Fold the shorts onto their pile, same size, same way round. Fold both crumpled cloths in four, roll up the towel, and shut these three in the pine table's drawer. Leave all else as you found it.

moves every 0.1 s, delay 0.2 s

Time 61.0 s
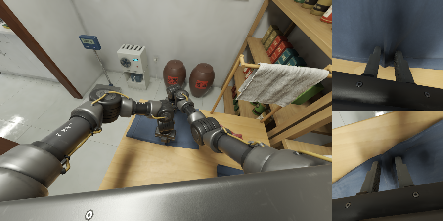C554 R507684378500600500597500478028e537617308 L495684323501600500597499477026e441586318 E494554

hold
R500505500500500500500
hold
R501504499500500500494 L500504500500500501494
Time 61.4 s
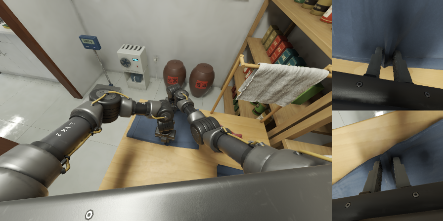C554 R507684378500600500597500477022e536616308 L495684323501600500597499477021e441586318 E494554

hold
L500504500
R501505500
R500505500499500500494 L499504500499500500494
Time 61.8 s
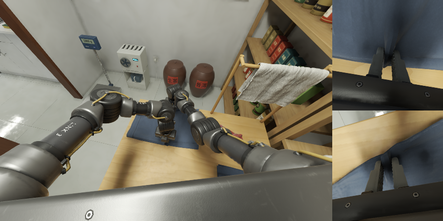C554 R507684378500600500597500477017e537617307 L495683323500600500597500477016e442586317 E494554

hold
L499504500
L499504500500500500500
R501504499500500500494 L499504500500500500495
